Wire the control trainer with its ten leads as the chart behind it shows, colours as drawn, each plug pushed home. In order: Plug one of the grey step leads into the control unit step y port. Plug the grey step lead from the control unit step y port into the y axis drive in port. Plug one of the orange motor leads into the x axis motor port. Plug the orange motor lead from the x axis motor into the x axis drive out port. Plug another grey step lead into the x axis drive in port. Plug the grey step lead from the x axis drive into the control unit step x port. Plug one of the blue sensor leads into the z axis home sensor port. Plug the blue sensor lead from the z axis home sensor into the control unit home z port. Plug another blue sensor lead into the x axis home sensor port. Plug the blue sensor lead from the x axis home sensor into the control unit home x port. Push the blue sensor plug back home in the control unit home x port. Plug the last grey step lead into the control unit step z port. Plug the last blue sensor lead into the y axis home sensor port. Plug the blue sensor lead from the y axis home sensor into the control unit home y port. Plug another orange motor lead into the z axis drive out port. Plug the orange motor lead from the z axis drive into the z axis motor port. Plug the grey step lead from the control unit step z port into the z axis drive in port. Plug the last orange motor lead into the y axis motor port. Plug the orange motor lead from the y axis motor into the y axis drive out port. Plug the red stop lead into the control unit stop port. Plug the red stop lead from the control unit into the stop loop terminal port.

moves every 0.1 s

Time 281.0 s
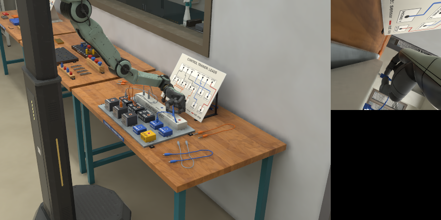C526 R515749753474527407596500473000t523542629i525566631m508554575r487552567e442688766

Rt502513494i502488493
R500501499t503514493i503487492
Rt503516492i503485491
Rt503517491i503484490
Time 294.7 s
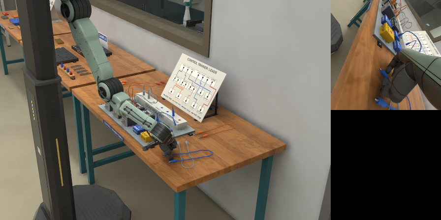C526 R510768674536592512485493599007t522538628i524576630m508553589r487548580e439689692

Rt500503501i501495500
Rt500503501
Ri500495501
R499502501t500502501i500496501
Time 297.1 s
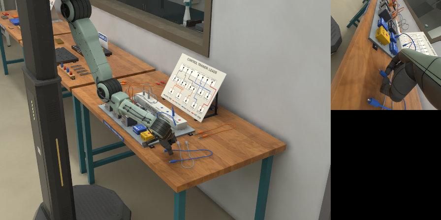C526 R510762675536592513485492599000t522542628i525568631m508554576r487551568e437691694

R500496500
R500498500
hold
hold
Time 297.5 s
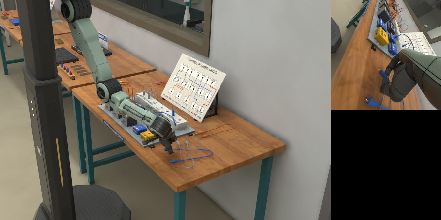C526 R510761675536592513485492599000t522542628i525568631m508554576r487551568e437691694

hold
R500499500500500499500
R500497500499500498500
R499494500497500497500
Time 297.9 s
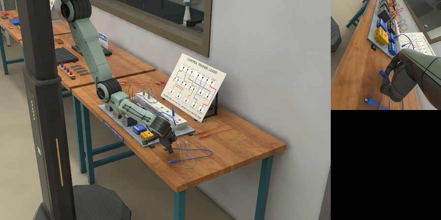C526 R510760674537592512485493599000t522542628i525568631m508554576r487551568e436692695

R498491500496500496500
R497486500494501494500
R496482500493502493500
R496477500491503493500t502505498i501495497
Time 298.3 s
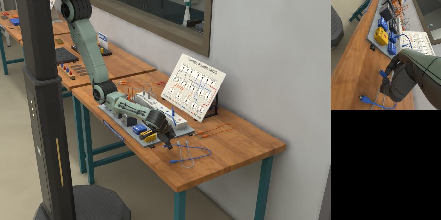C526 R510755674544590505486501599000t522542628i525568631m508554576r487551568e429696700

R496473499490505494500t502506498i501494497
R496470498490507494500t502507497i501493496
R496468497491509494500t502509496i501492496
R496467496491512496500t502510495i502491495
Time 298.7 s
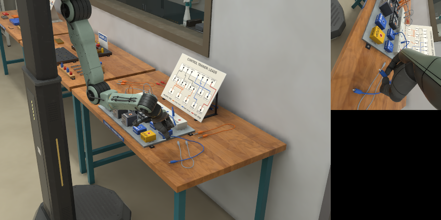C526 R508741672553584485498518598000t523542628i525567630m508554576r487551568e421700708

R497466495492514498500t502511495i502490495
R499467495494515499500
R500469495495516499500
R501471494497517499500
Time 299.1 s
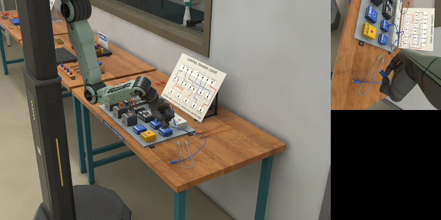C526 R507726669549580465521528594000t523543628i525567630m508554576r487551568e418702712

R502472494498517499500t501507497i501493497
R503474495499517499500t501505498i500496498r499501499
R504475496500517499500
R505475496501517498500i501495498
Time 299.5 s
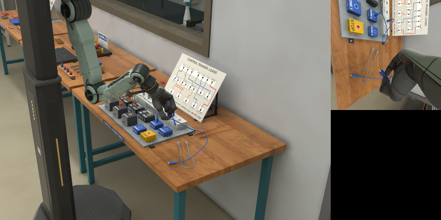C526 R508714666539579452545529585000t522542629i524568631m508554576r486552567e419702713

R507476496501518497500
R508476497502517497500
R508477497503517496500
R508477497503517496500
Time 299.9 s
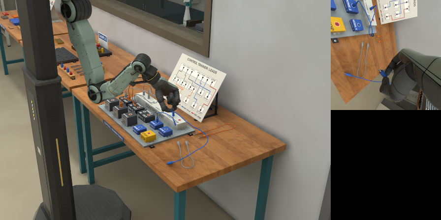C526 R510704664528579446567524570000t523542629i525568631m508554576r486552567e423701711

R509476497503516495500
R509477497503516494500t501505498
R509477498504516494500
R509476498504516493500
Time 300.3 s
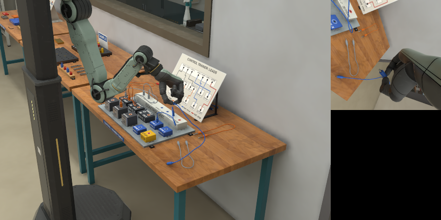C526 R514695663522580444582516555000t523542629i525568631m508554576r486552567e427699710

R509477498504515493500t501506497i501494497
R509476498505515493500t501505498i501495498
R508476498505515492500
R507476498505514491500
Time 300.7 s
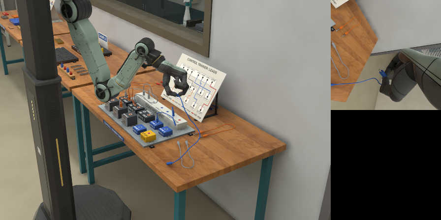C526 R518683662517583447595501531000t523542629i525568631m508554576r486552567e432697709

R507476499505514491500i501495497
R507475499505514490500t501506497i501494497
R507474499505513489500
R506474499506512489500t501507497i501494497
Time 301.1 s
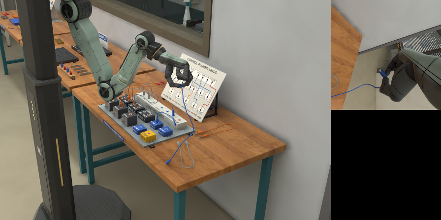C526 R521672662519585450598484510000t523542629i525567631m508554576r486552567e437695708

R505474499506512489500t501508496i501493496
R505472499505512489500t501509496i501492496
R504471499505512488500t502510495i502491495
R504472499505510488500t502511495i502490495
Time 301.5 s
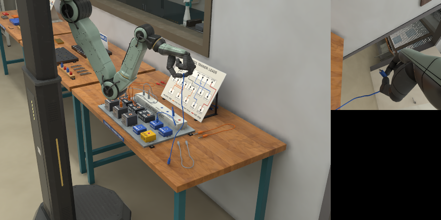C526 R523660662525585454594468490000t522542629i525567631m508554576r486552567e442693707

R503473499505509489500
R502476499504508490500t502510496
R502479500503507491500t501509496i501492496
R502483500502505493500t501508497i501493497
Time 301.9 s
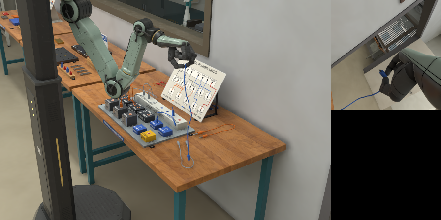C526 R525650661531584457587456477000t523543629i525567631m508554576r486552567e446691706

R501486500502504495500t501505498i501495498
R500490499501503496500
R500494500
R500497500500500499500t501506497
